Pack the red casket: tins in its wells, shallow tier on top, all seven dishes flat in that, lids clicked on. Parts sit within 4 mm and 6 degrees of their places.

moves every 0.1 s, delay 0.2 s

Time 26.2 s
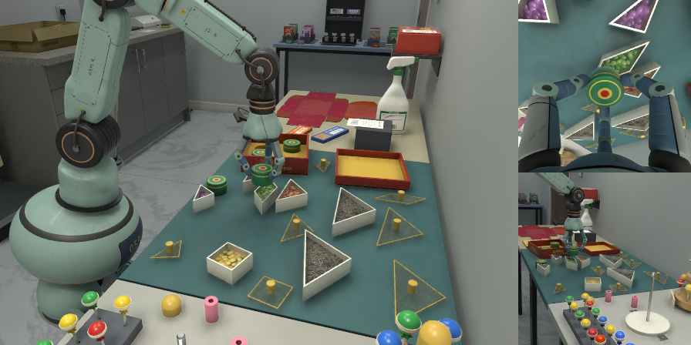C526 R508604474500600500598500520052t500467646i529517646m470517646e431500481

R521500560
R521500561501502499500
R522501561501502499500
R521501558501502500500
R518503549
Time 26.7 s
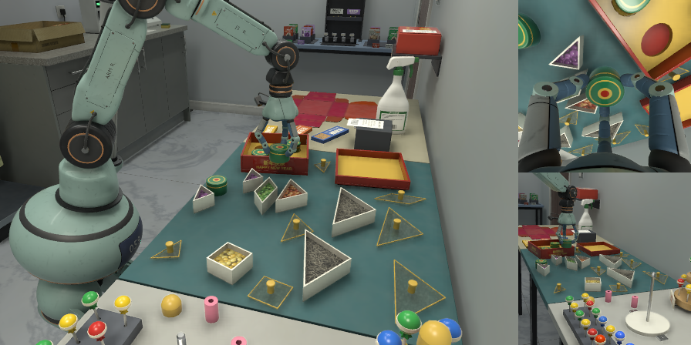C526 R521603507500600500599500516052t500467646i529517646m470517646e443505489

R514505539
R508507523
R503509511501501499500
R501506503
R501502500501500500500
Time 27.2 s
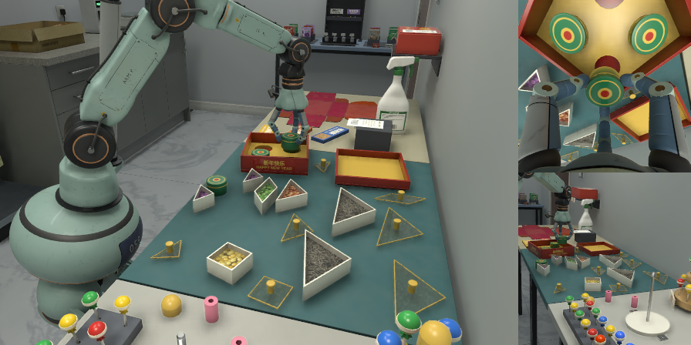C526 R529606531500600500599500515052t500467646i529517646m470517646e454513499

hold
hold
R499500500
R499502500
R500506500
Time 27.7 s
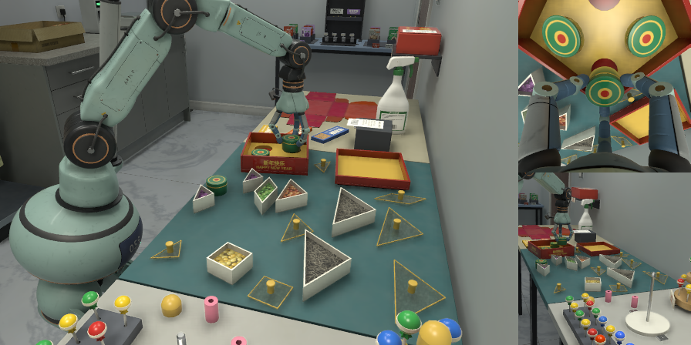C526 R530607531500600501599500514052t500467646i529517646m470517646e454514499

R500511500i491494497m510495497
R500514500
R500515499500500499500
R500515499
R500514500
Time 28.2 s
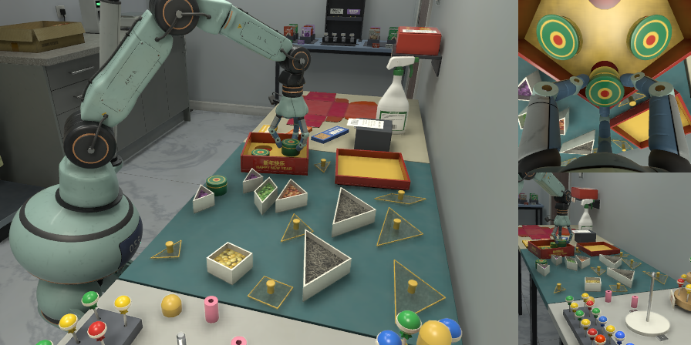C526 R530612531500600501599500514052t500467646i530517646m471517646e455515500

R500513500
R500512500
R500508500
R500504500
R500501500
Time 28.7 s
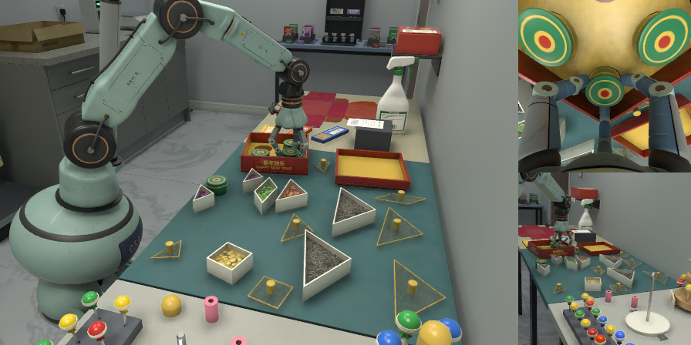C526 R530619531501600501599499514052t500467646i530517646m471517646e458517500

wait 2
Rt500504499i495497499m505497499
Rt500499500i499500500m501500500
R499499501t500498500i502501500m498501500
R499497501
R500492500
R500487500
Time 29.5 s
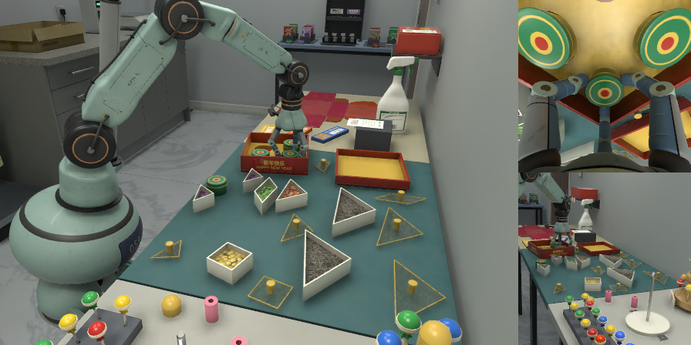C526 R530620531501600501599499514055t500465646i531517646m469518646e458517500

R500491500m501500500
R500497500t500499500m500500501
Ri500501500
Rt500499500m499500500
R500499500t500494500i505503500m495503500
R500496500t500493500i507504500m493503500
R499491500t500494500
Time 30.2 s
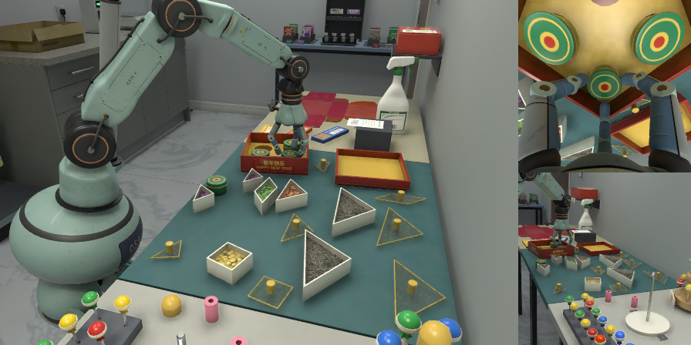C526 R530616531501600501599499514057t500464646i531518646m469519647e457516500

R495484497
R490480492m499501500
R478485482499501500500
R465493473499502501500
R455497466500502501500
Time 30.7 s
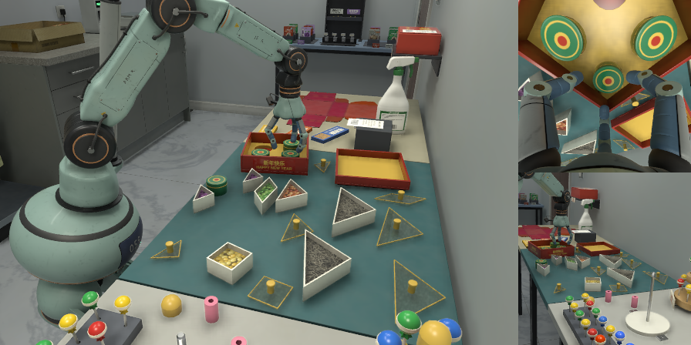C526 R527610530501600501599499514071t500456646i538522646m462521647e453512498

R450499462500502501500
R448500460500502501500
R448500460500502501500
R448500460500502501500
R450501462499503501500
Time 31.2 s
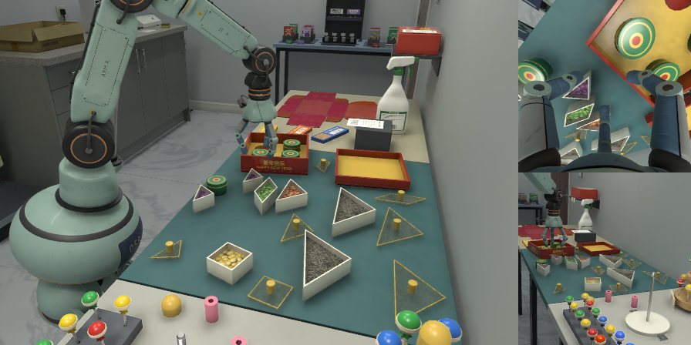C526 R503608512501600501599499510072t500456646i538522646m462522647e432500487

R457504468
R466507475499501501500
R480509485500501501500
R491509493
R497506497
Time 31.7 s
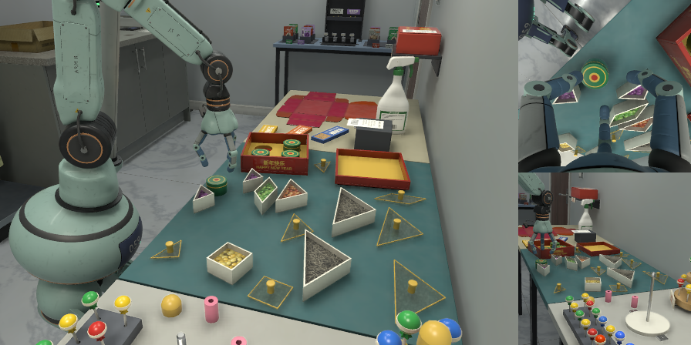C526 R479610494501600501600499507072t500456646i538522646m462522647e409495481

hold
hold
hold
R501504501
R501509501
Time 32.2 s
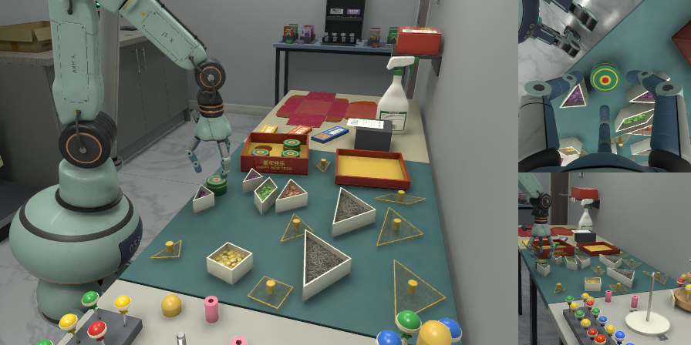C526 R476612492500600501600500506072t500456646i538522646m462522647e409495481

R500517500
R500523500
R500519500
R500512500
R500505500
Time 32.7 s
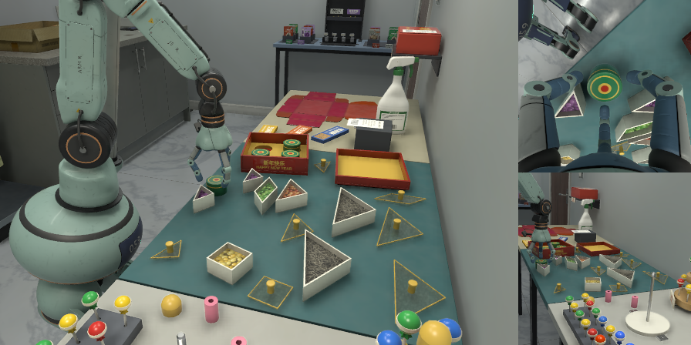C526 R476620493500600501600500506072t500456646i538522646m462522647e414495482

hold
R500500500
hold
Rt500506500i495497500m505497500
Rt500512500i490494500m510494500
R500501500t500512500i490494500m511494500
Rt500501500i499499500m502499500
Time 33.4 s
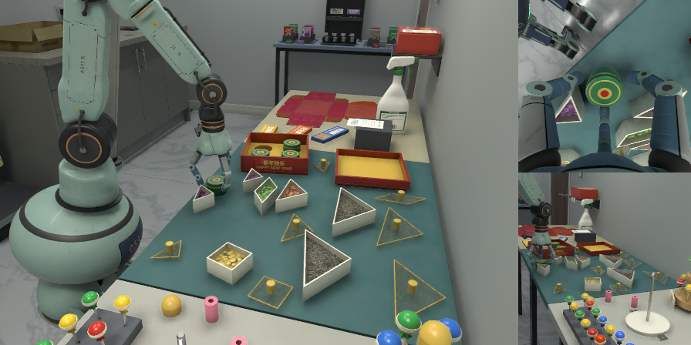C526 R476622493500600501600500506066t500460646i536521646m464521647e417496482

Rt500502499i496498499m505497498
Rt500506498i491495498m509495497
Rt500508498i489494497m511494496
hold
R500497500
R501491502
R504480507499497500500
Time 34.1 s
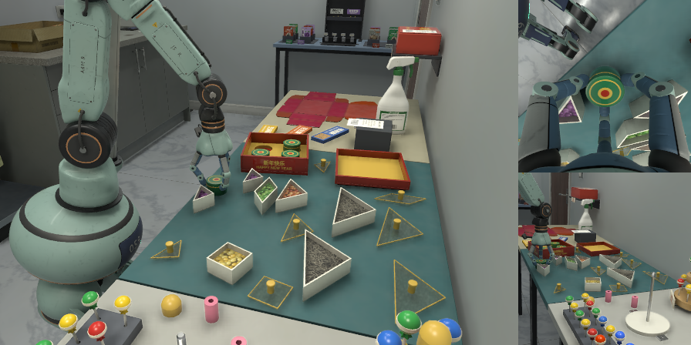C526 R476622493500600501600500506052t500466646i530517646m471517646e417496482

R507470514499493500500
R513465527500486500500
R519466539500480500500
R524477548500477500500
R525488551501475501500
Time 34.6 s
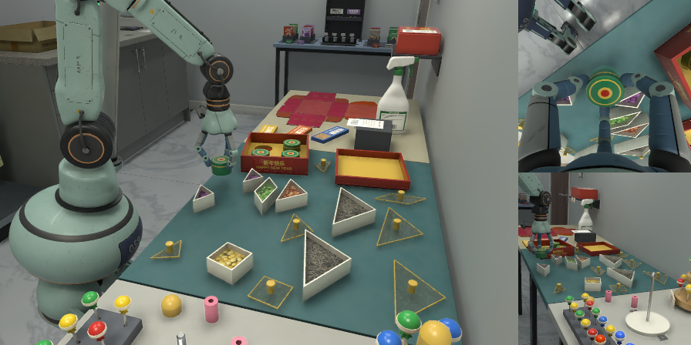C526 R481609501501600500598499521052t500466646i530517646m471517646e412495481

R526495552501474501500
R526499553501474500500
R525501553501474500500
R526501552501474500500
R526501551501475500500
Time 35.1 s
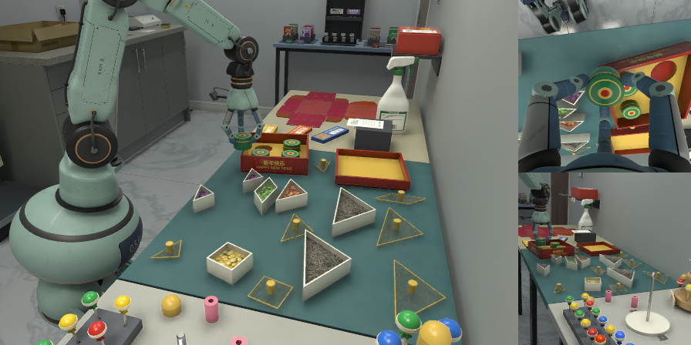C526 R495603529499600500577501564052t500466646i530517646m471517646e427499488

R524501549501476499500
R520502542501479499500
R515504532501484500500
R509508518501491500500
R505509507501496499500
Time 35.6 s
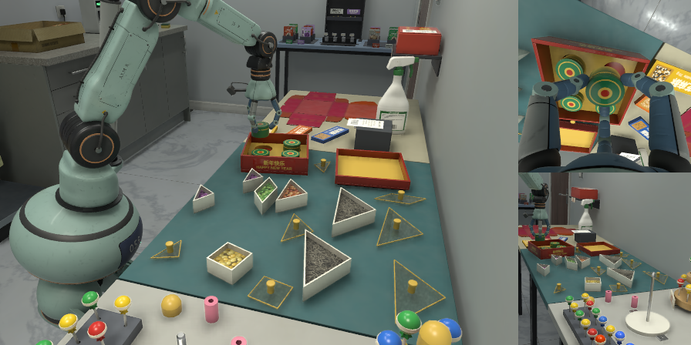C526 R507604554499600500543500590052t500466646i530517646m471517646e443508503

R502506502
hold
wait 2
R500500499
R500502499
R500507500500500501500
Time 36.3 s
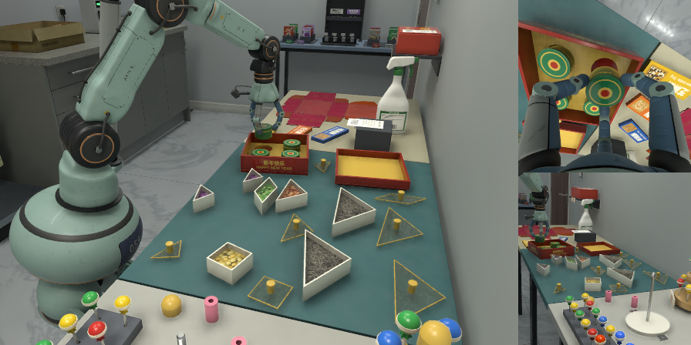C526 R509607558500600501537499593052t500466646i530517646m471517646e447511507

R500511500
R500513500500500501500
R500515499500500501500
R500515499
R500514500
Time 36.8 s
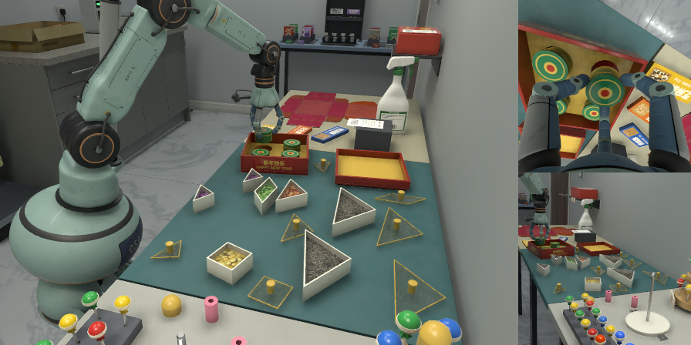C526 R509612558498600501537500593052t500466646i530517646m471517646e448512508

R500514500t500507498m509495498
R500513500
R500508500
R500504500
hold
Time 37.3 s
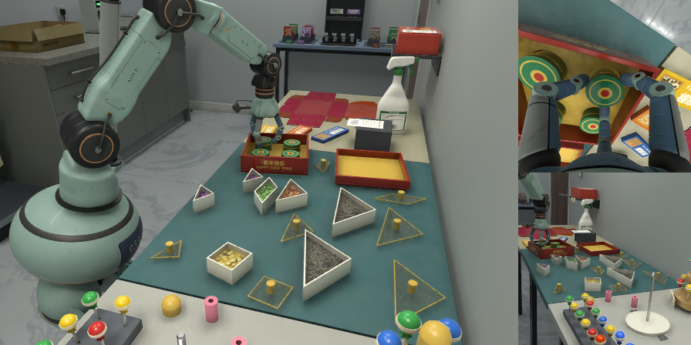C526 R510620557498600501537500593052t500466646i530517646m471517646e451514509

hold
R500500500500500501500t500505499i492496498m507496498
R500499500t500502499i497499499m502499499
Rt500499500i501501500m499501500
R501498500t500498500i502501500m498501500
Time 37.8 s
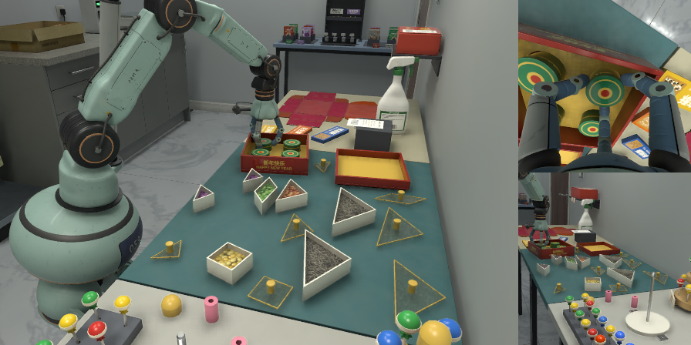C526 R510621557498600501537500593052t500466646i530517646m471517646e451515510

R501492499
R500487499
R499490500
hold
Rt500499500m499501500
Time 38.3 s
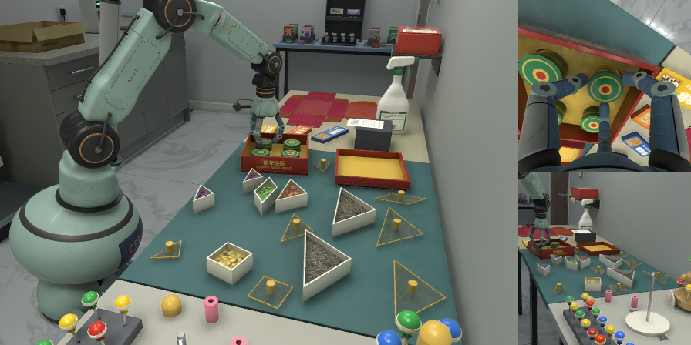C526 R510617557497600501537500593056t500464646i532518646m469518646e451514509

hold
R500499500t500505500i495498500m505497500
R500496500t500503500i498499500m502499500
R501491499t500507499i491495498m510494498
R505483496501498499500t500503500i497498500m504498500
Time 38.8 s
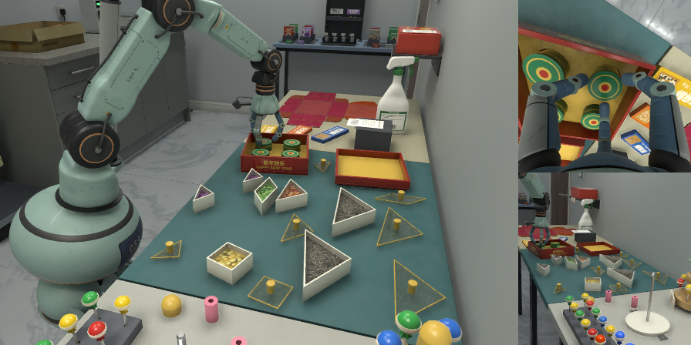C526 R510616557497600501537500593053t500466646i530517646m470517646e450513509

R511478491501495499500t500503501i497498501m503498501
R522483481502489498500t500503501i498499501m502499501
R534491472503484497500t500504500i497498500m503498500
R543498464504480495500t500506498i492495497m508495497
R548500459505477494500t500516494i480489491m520488490
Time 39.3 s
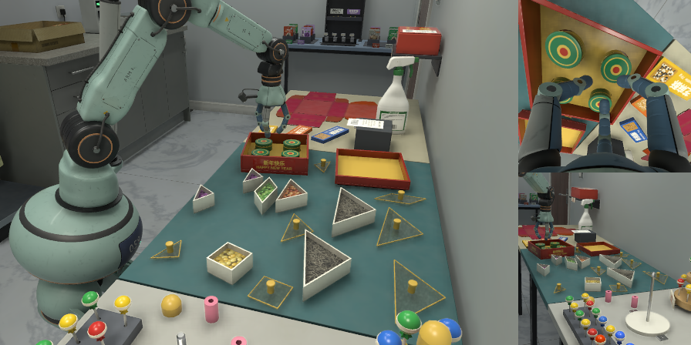C526 R517608551499600504526497597040t500472647i525514647m476514647e449512505

R549500457504475494500t500503499i496498499m504498499
R551500456503475493500t500495502i505503503m494504503
R551501457503475492500
R551500457503475491500t500496502
R551500457502476491500
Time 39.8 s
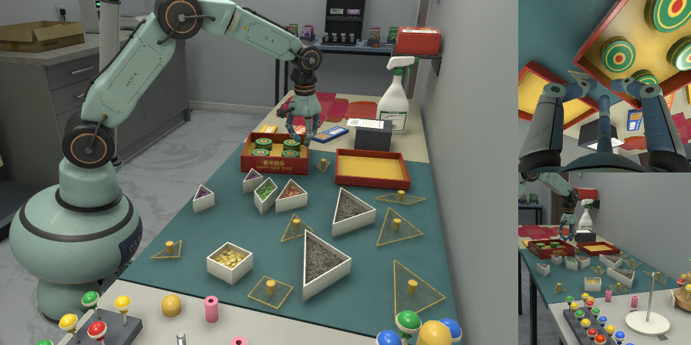C526 R543607528507599513482488598027t500477645i518511645m482510645e458516497

R551501457502476490500
R551502457502476490500
R550504459501477490500
R543512465501480491500
R534519472501484492500
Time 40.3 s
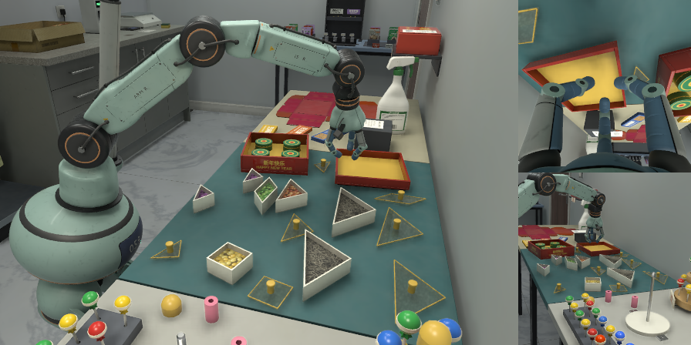C526 R570608504515596522439491579034t500475647i521512646m479512646e473530488

R522518482500490494500
R510512492500495497500
R503505497
R501502500500500499500
hold
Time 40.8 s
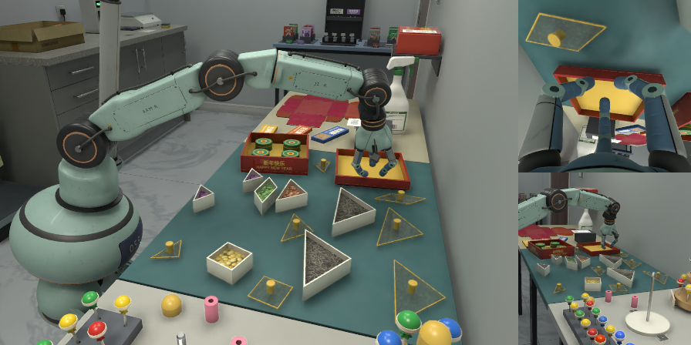C526 R583615493519594527423497563034t500475647i521512646m479512646e484548481

hold
R500503500t500505500i496498500m504498500
R500507500
R500513500t500505500i496498500m504498500
R500517501t500505500i496498500m504498500
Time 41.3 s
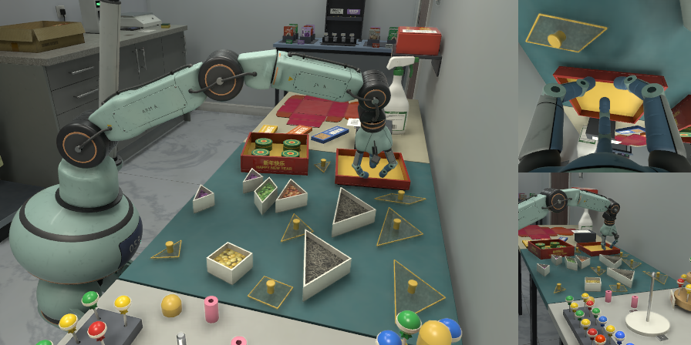C526 R583616493520594527423498564030t500477647i520512646m480512646e484548481

R500515500t500505500i496498500m504498500
R500510500t500505500i496497500m504497500
R500506500t500505500i496497500m504497500
R500503500t500505500i496497500m504497500
R500502500t500505500i496498500m499500500
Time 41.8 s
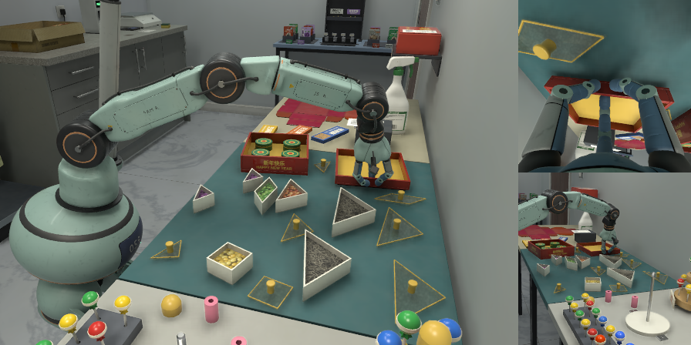C526 R583623493520594527423498564016t500485647i514508646m486508647e484550481

R500502500t500505500i496498500m499501500
Rt500505500i496498500
Rt500506500i496497500
Ri495497500
Rt500502499i497498499m502499499
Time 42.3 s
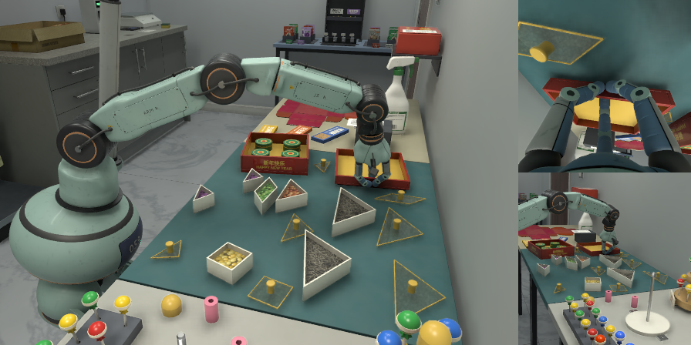C526 R583624493520594527423498564008t500492647i509505647m485509647e485550481

Rt500511493i488493491m514491492
R500498500t500519487i477487481m525485483
R500494500t500519488i478487482
R500484500t500519488i477486482m525485483
R498475500t500521486i474485478m528484480
R493469502t500523484i472484475m530482476
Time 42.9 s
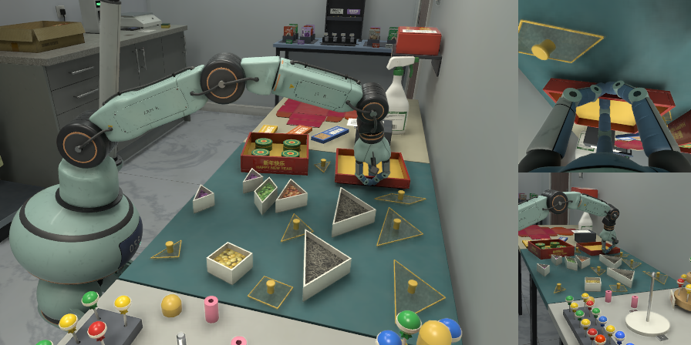C526 R583622494520594527423498564003t500495646i506504646m486508646e485550481

R487466504t500524483i470483473m532481474
R476467508501499500500
R466470511501498500500
R459477513
R455486515501498500500
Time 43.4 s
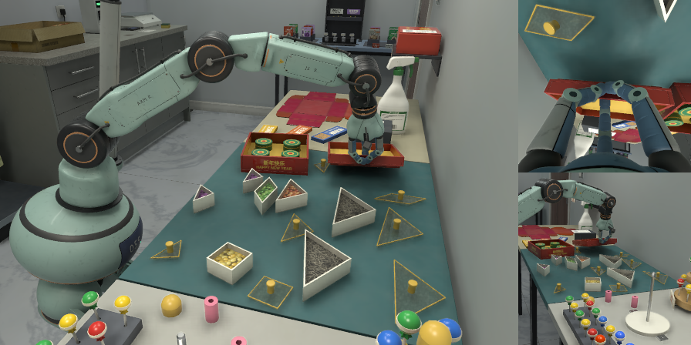C526 R575606496520594526422499563003t500496646i507503646m485509648e478538482

R455493516
R455497515
R454499515501498501500i471483474m534481473
R454499515
R455499516501498501500
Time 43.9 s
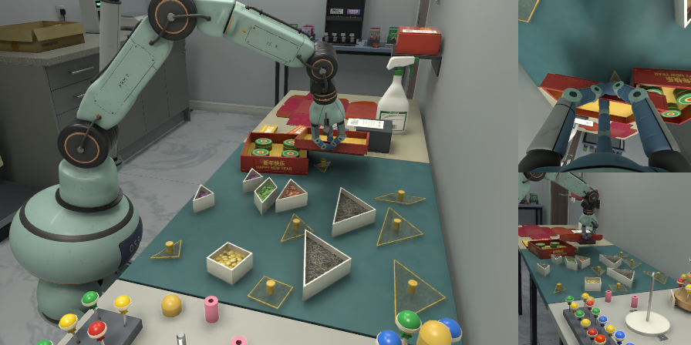C526 R552601505520594526421499562003t500496645i505504646m484508648e458516485

R455499515501498501500
R456499515501498500500
R457500514501498500500
R464505512
R473510509502499501500
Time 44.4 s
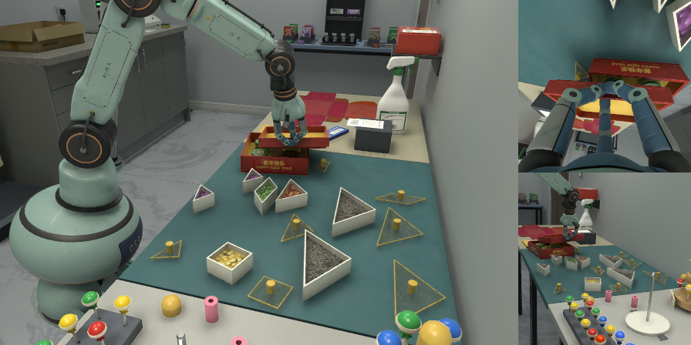C526 R527601514519594527419499559003t500496645i506503646m486509648e440504486

R484510506
R492507503
R496504502
hold
hold
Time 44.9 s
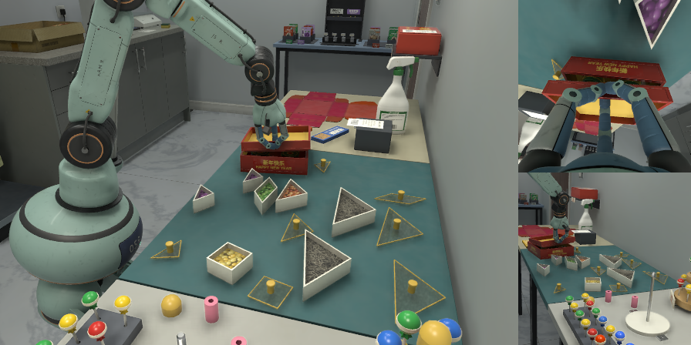C526 R517606517518594527419499559002t500496645i506503646m486509647e433501485

hold
hold
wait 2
R500496501
R500492500
R500487500
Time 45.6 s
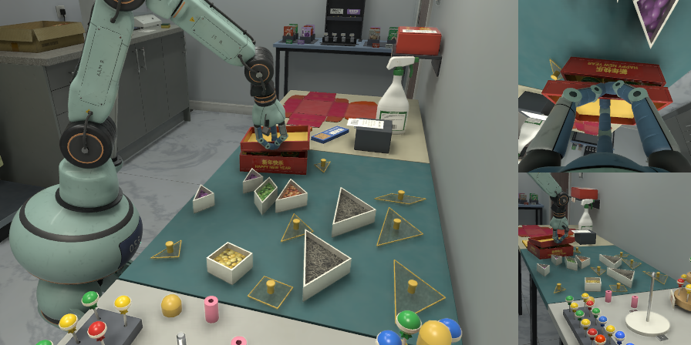C526 R517606518518594528419498558002t500496645i506503646m486509647e433501485

R501484500503499501500
R500488499506499502500
R500496499507499503500
R500506499507500503500
R500514499507500503500
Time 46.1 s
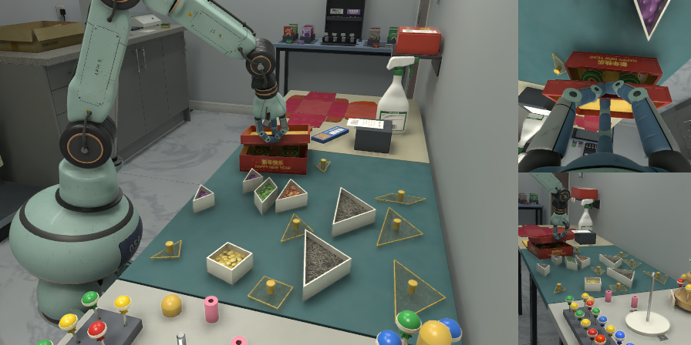C526 R517601518516594531418495558003t500496645i506503646m485509648e431500485

R500514499505500502500
R500508500
R499503500502500500500
hold
hold
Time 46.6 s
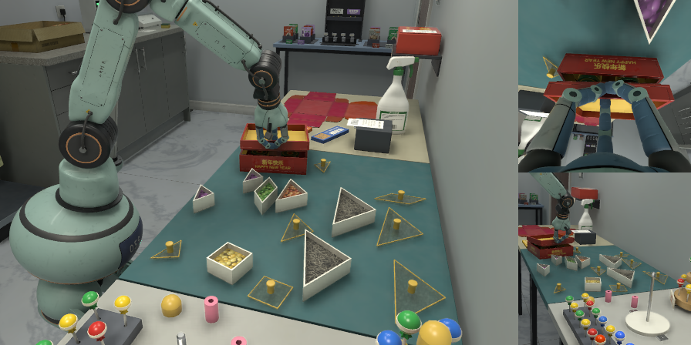C526 R517606518512592538419487557003t500496645i507503646m486509648e436502485

hold
R500499501 B500500499
R499499503501499500500 B500500497
R498499506501498500500 B500500493
R498499508501498500500 B499500489
R497499510501497500500 B499500486
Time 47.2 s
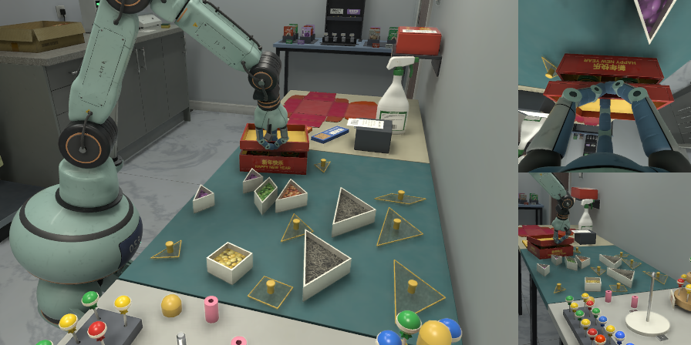C526 R517606518512591539418487556003t500496645i506503646m486509648e436502485

R496499512501497500500 B499500484
R496499514501496500500 B499500481
R496499515501496499500 B499500479
R495499515502496499500 B499500478
R495499515502496500500 B499500479
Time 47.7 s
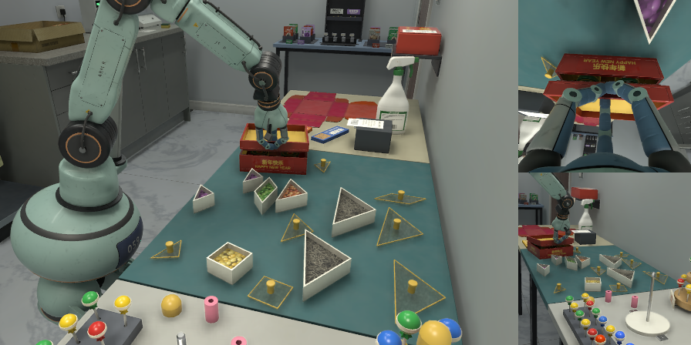C526 R517606518512592538418487556003t500496645i506503646m486509648e436502484

R496499515501496500500 B499501479
R496498515501496500500 B499501480
R496499514501496500500 B499500481
R496499511501496500500 B499500483
R497499508 B499500486
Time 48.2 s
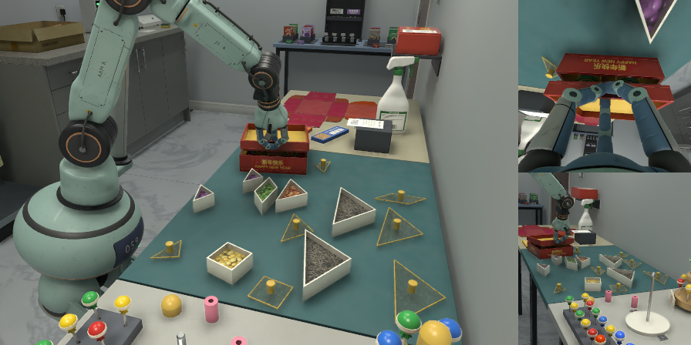C526 R517606518512591539419487557003t500496645i506503646m486509648e436502484

R498499507502498500500 B499500490
R499499505 B500500494
R499498502 B500500497
hold
hold
